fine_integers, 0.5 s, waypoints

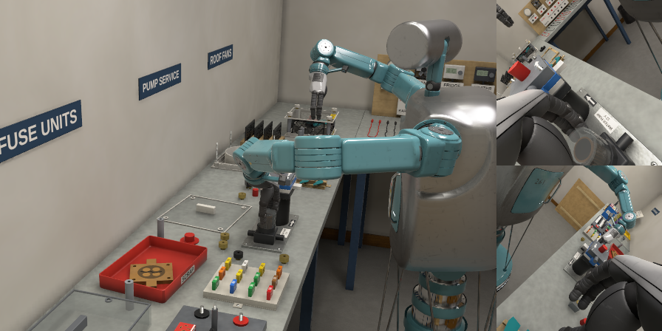R 432 -361 253, 0 0 -100, 0 100 0, 34, tips 15 22 124, 24 71 125, 6 71 125. L 480 137 82, 0 0 -100, 11 99 0, 41, tips 14 -18 124, 24 -74 125, 6 -75 125. Base. Camera 184 1537 699, 23 -92 -32, -97 -26 4
43247,-36132,25268,78,31394,24,3372,1477,2222,12445,2406,7088,12533,634,7099,12525,47952,13674,8175,-1734,-31322,-68,4074,1403,-1832,12424,2404,-7356,12521,621,-7457,12527,0,0,0

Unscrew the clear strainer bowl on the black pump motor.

43276,-36103,25315,75,31392,11,3372,1493,2170,12447,2403,7093,12531,629,7071,12523,47919,13738,8184,8580,-30197,-23,2606,1694,-3715,12026,2273,-6437,12422,603,-6549,12301,1,16,2
